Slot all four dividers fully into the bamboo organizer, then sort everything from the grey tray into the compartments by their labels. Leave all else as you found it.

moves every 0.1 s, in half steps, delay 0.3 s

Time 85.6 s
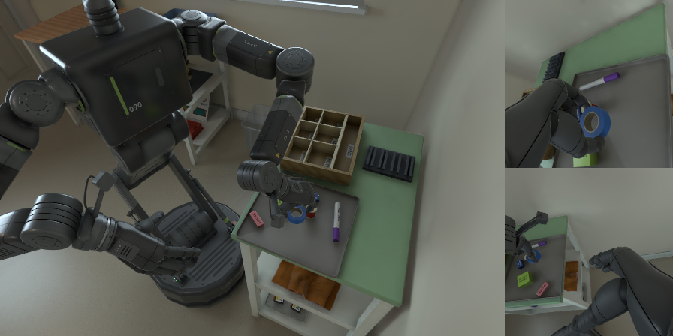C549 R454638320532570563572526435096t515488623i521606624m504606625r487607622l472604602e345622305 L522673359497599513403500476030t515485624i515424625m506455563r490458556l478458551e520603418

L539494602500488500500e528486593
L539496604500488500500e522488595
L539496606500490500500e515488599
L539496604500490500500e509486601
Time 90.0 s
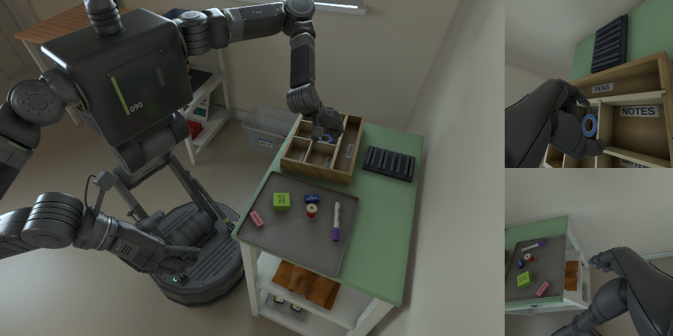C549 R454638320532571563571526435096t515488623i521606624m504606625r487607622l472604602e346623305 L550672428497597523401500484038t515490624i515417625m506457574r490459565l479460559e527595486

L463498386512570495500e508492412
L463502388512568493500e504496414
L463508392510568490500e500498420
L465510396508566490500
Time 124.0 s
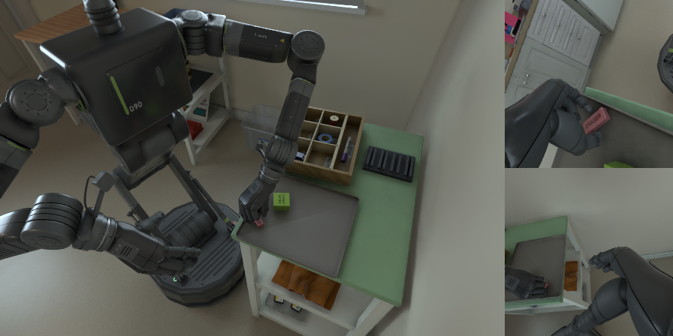C549 R454638320532570563572526435096t515488623i521606624m504606625r487607622l472604602e345622305 L492690364513597478587500550020t515478624i515429625m506456574r490460566l479461559e530607449

Lt500495500i500505500
Lt500495500i500505500
Lt500496500i500505500
Lt500496500i500505500
Lt500496500i500505500
Lt500496500i500505500
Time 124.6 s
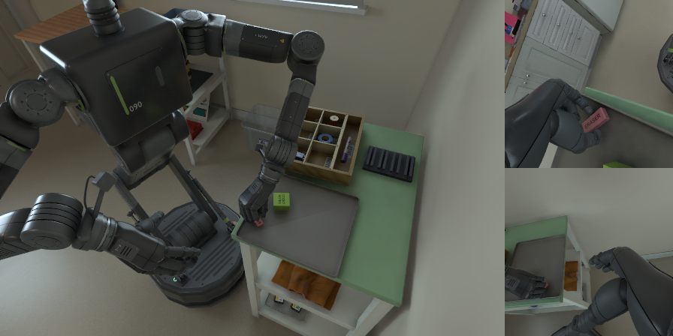C549 R454638320532570563572526435096t515488623i521606624m504606625r487607622l472604602e345622305 L492690364513597478587500550014t515474624i515433625m506456574r490460566l479461559e530607449

Lt500499499i500503499
Lt501494498i501507497m500500499r500499498l500500499
Lt501489497i502511496m500500497r500500497l500500497
L500496502t501487497i502511497r500500497
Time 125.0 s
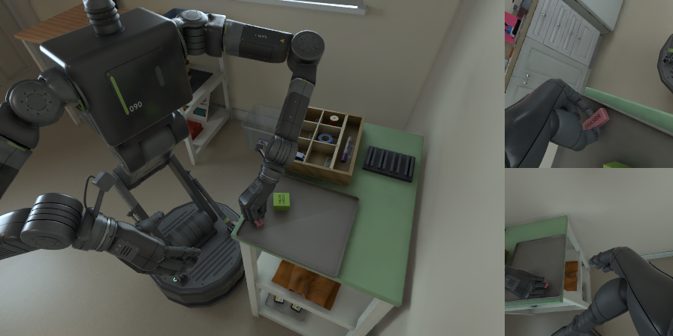C549 R454638320532570563572526435096t515488623i521606624m504606625r487607622l472604602e345622305 L492690364513597478587500550009t515471625i515437626m506456574r490460566l479461559e530607449

L500484502500498500500m500500497r500500497l501500497e502484498
L500468502i501511497m500500497r500500497e504474502
L500448502m500500497r500500497l501499498e506466506
L500438502m500500497r500500497l500500498e506464510
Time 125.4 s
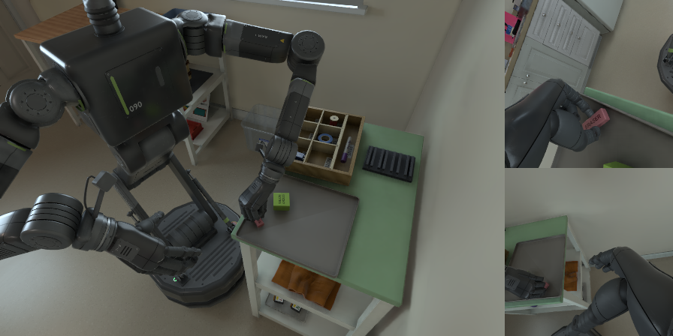C549 R454638320532570563572526435096t515488623i521606624m504606625r487607622l472604602e345622305 L493689364513597478586500550007t515469624i516439625m506456571r490460563l479461556e530606449

L500442502
L500456502m500500497r500499497l500500498
L500478502
L500490502m500500497l500499498
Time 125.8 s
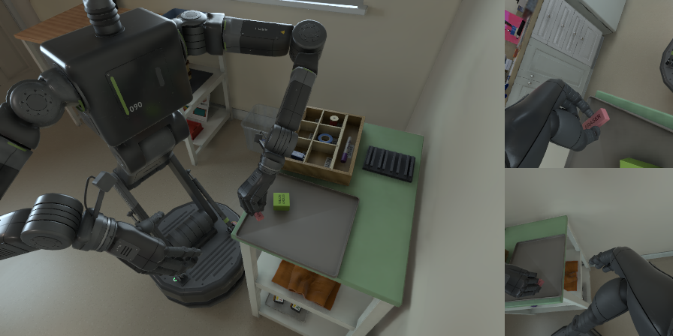C549 R454638320532570563572526435096t515488623i521606624m504606625r487607622l472604602e345622305 L492679364513597478586500551007t515470624i515439625m506456568r490460560l479460554e531600451

hold
Lm500499498r499499499l500499499
hold
L502498506500498500500
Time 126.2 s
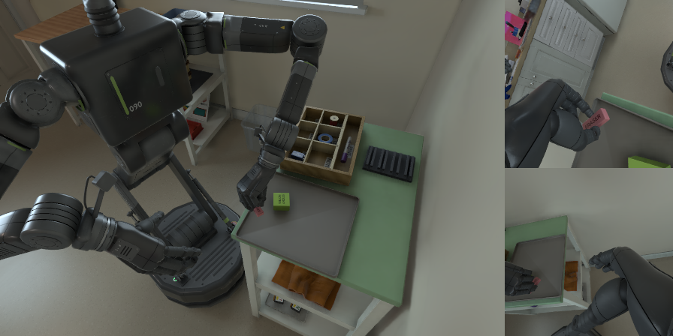C549 R454638320532570563572526435096t515488623i521606624m504606625r487607622l472604602e345622305 L493675364513597478586500551007t515470624i515439625m506456565r490459557l479460552e531597452

L507496518500496500500m500500499r500498499l500499500
L516494537500490500500
L527492555500484500500
L537492574498478500500e498480582
L544490590500474500500
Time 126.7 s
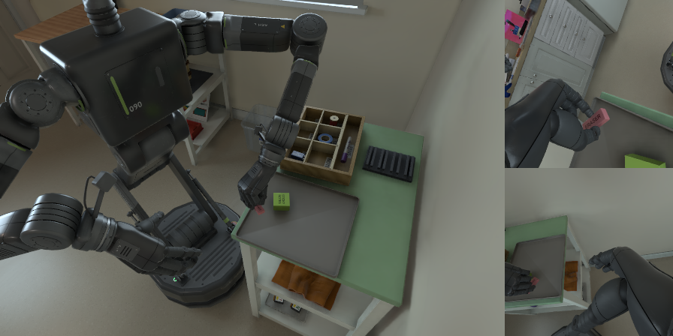C549 R454638320532570563572526435096t515488623i521606624m504606625r487607622l472604602e345622305 L494674366513597478585500553007t515470624i515439625m506455563r490457556l478458551e531597453

L546490598500472500500
L547490600500470500500
L548492596500470500500
L550494598502470500500
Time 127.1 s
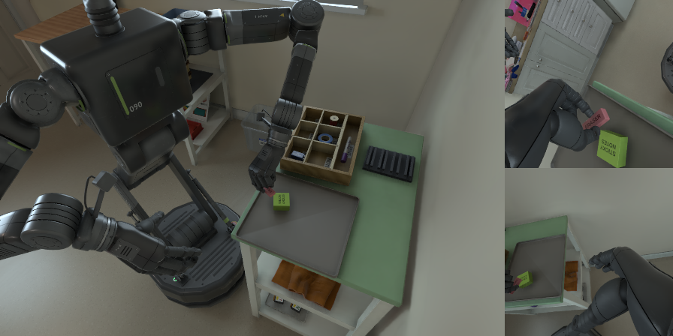C549 R454638320532570563572526435096t515488623i521606624m504606625r487607622l472604602e345622305 L502673382517597481575500566007t515470624i515439625m506455562r490457556l478458551e531594470

L548498598502470500500
L550498598500470500500
L550500596500470500500
L550500596502470500500
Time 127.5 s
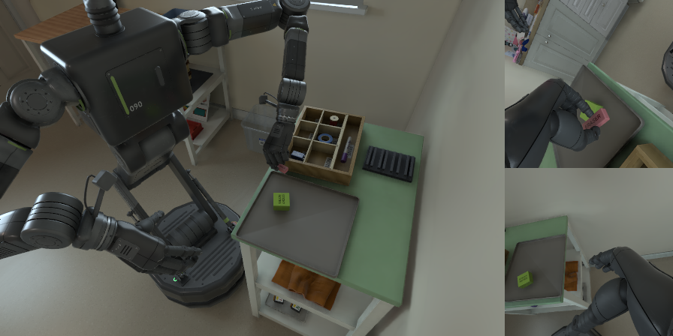C549 R454638320532570563572526435096t515488623i521606624m504606625r487607622l472604602e345622305 L512671403521597484559500581007t515470624i515439625m506455562r490457556l478458551e523594496

L550504596502470500500
L550504598502470500500e417508570
L550506596500470500500e419514560
L548508592500470500500
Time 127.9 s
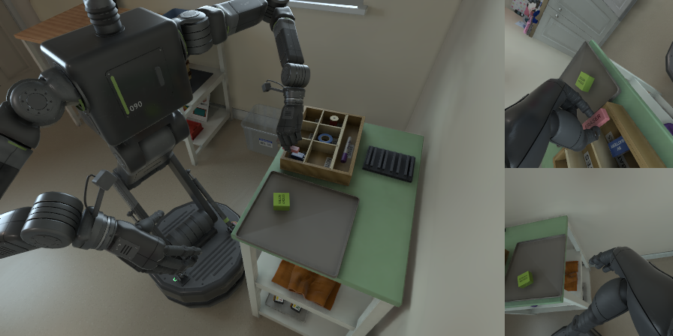C549 R454637320532570563572526435096t515488623i521606624m504606625r487607622l472604602e345622305 L522672423523597489540500591007t515470624i515439625m506455562r490457556l478458551e508595516

L544512584502474500500
L537518570502478498500
L528528549502484498500
L517536529500490500500
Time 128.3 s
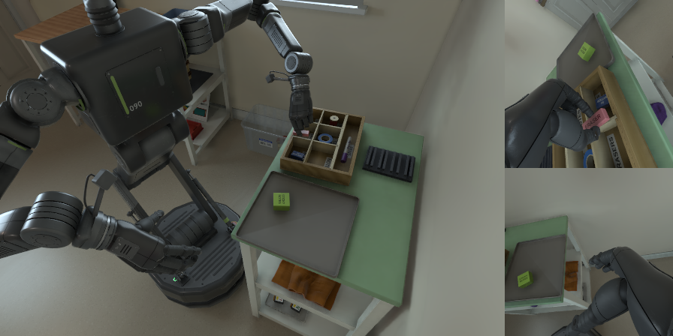C549 R454637321532571563572526435096t515488623i521606624m504606625r487607622l472604602e345622305 L532673444525597494520501598007t515470624i515439625m506455562r490457556l478458551e492597529

L509542512
L504542504
L502538500e527490487
L500530498
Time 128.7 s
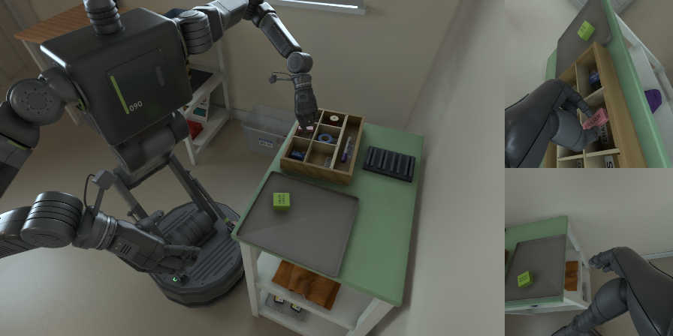C549 R454637321532571563572526435096t515488623i521606624m504606625r487607622l472604602e345622305 L537680453526597497510501600007t515470624i515439625m506455562r490457556l478458551e487598532

L500520498
L500512498
Le510494496
hold
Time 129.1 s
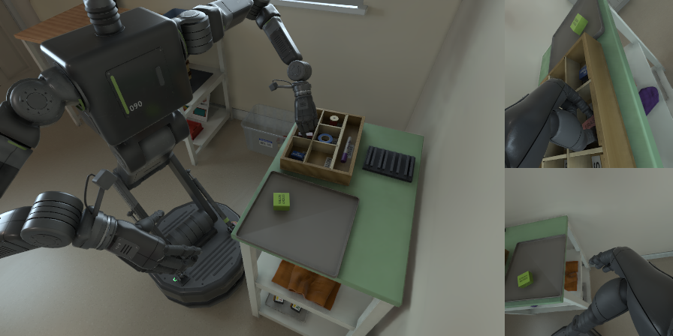C549 R454637321532571563572526435096t515488623i521606624m504606625r487607622l472604602e345622305 L537687454526597497510500600007t515470624i515439625m506455562r490457556l478458551e491597529

hold
L500500498
hold
Lt501491497i501508497
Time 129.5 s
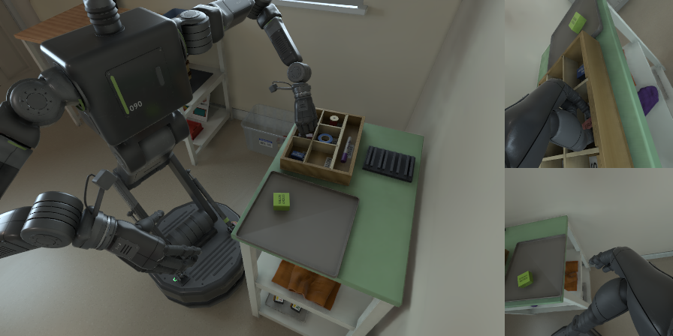C549 R454637321532571563572526435096t515488623i521606624m504606625r487607622l472604602e345622305 L537688454526597497510500600007t515470624i515439625m506455562r490457556l478458551e493596529

Lt500497499i500503499
L500498498t500501500i500499500
Lt500501500i500499500
L500496498t500502500i500498500
Lt500502500i500498500
L500494498i500498500
L500484500i500497500m500500502r500501502l500501501
L500470500m500503504r500500504l500500503
L500454498t501500500m500501508r500501504l500501503
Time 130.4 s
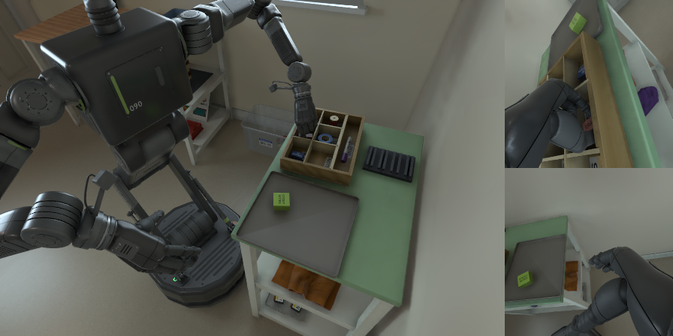C549 R454637321532571563572526435096t515488623i521606624m504606625r487607622l472604602e345622305 L537688453526597497510500600012t514472624i515436625m506455562r490457556l478458551e493596529

L502444498m500501507l501502506
L500450498m500500504r500503504
L500462498m500500502r500502504l500500503
L500480498m500500502r500501505l500500502
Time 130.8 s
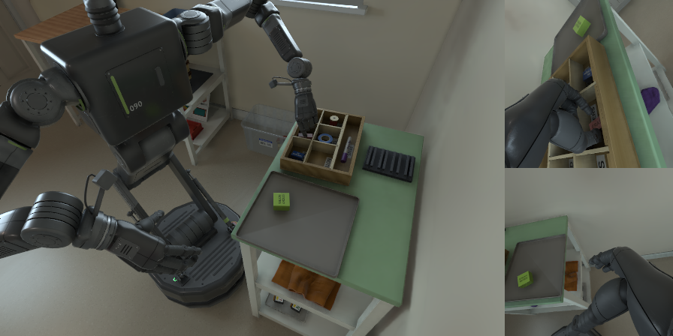C549 R454637321532571563572526435096t515488623i521606624m504606625r487607622l472604602e345622305 L537682454526597497510500600013t514473624i515433625m506457567r490457559l478459554e490595531

Lm500500502r500500502
Lm500500502r500500502
Lm500499502
hold
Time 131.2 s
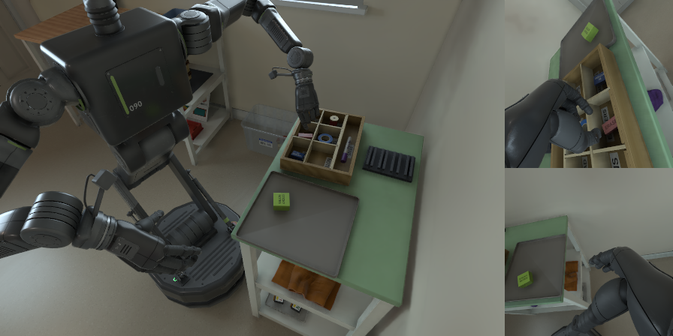C549 R454637321532571563572526435096t515488623i521606624m504606625r487607622l472604602e345622305 L537674454526597497510500600013t515473624i515433625m507457572r490460564l478460558e486594532

hold
Ll501500500
L500498496
L500500494
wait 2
L502498500
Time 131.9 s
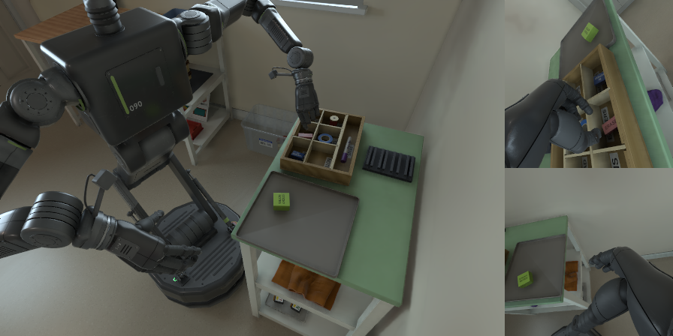C549 R454637321532571563572526435096t515488623i521606624m504606625r487607622l472604602e345622305 L537675453526597497510500600013t515473624i515433625m507457574r490460566l479461559e486594532

hold
L498496492500502498500t500507500i500494500
L493496482500510498500t500512500i500488500
L488494463500520496500t500517500i500484500
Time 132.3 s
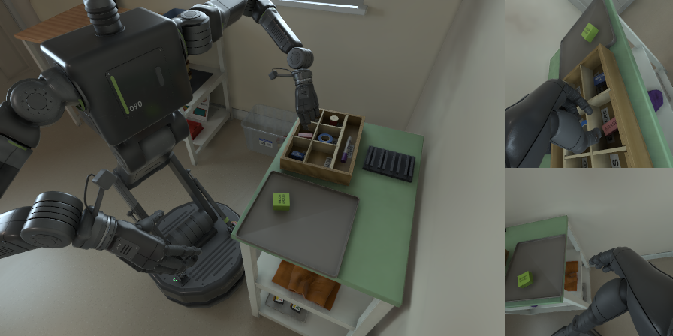C549 R454637321532571563572526435096t515488623i521606624m504606625r487607622l472604602e345622305 L537675453526597497510500600013t515473624i515433625m507457574r490460566l479461559e487594532

L483490443498532496500t500513500i500487500
L473486425498544494500
L468484408496554492500
L467486400496558490500
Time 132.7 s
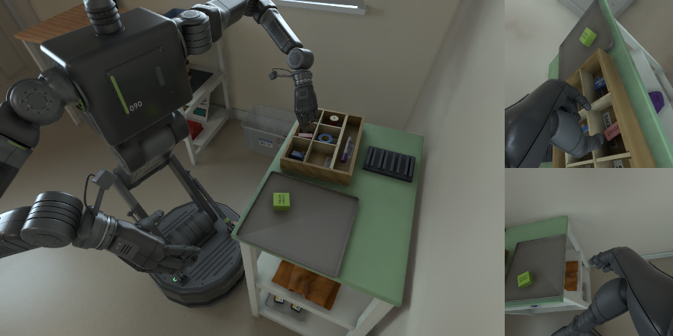C549 R454637321532571563572526435096t515488623i521606624m504606625r487607622l472604602e345622305 L536674450527596495517500599030t515484624i515421625m507456574r490460566l479461559e489594531

L467488398494560492500
L465490398492560492500
L465494400492558494500
L465498400492560494500e574498405
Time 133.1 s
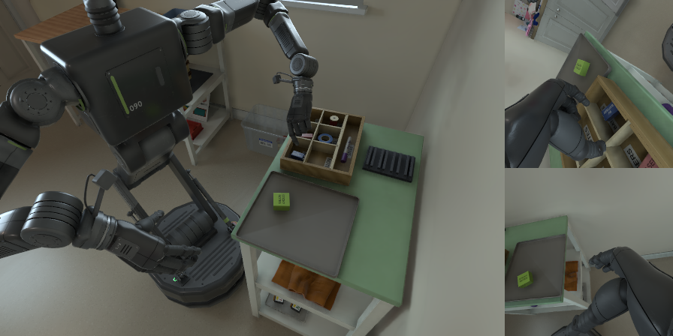C549 R454637321532571563572526435096t515488623i521606624m504606625r487607622l472604602e345622305 L530671432529594483551500586042t515492624i515414625m507456574r490460566l479461559e501595523

L467500400490560496500e571496391
L469504398490560496500e561506389
L469508400490560496500e552516382
L468514406490556498500e539522388
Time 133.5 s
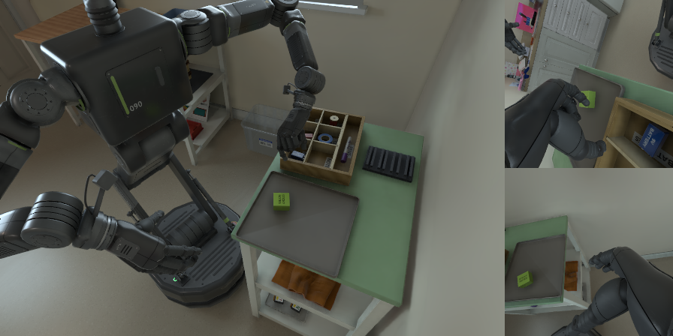C549 R454637320532571563572526435096t515488623i521606624m504606625r487607622l472604602e346622305 L521670407521591465585500552042t515492624i515414625m507456574r490460566l479461559e521595500

L474522419490548498500e527528397
L481528439492536500500e516528417
L486534459494524500500
L493532480498514500500
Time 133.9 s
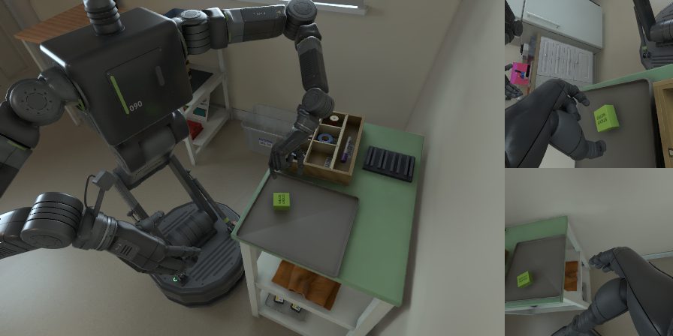C549 R454638320532571563572526435096t515488623i521606624m504606625r487607622l472604602e345622305 L515672389508589454598500517042t515492624i515414625m507456574r490460566l479461559e528597482

L496524494
L500516502
hold
hold
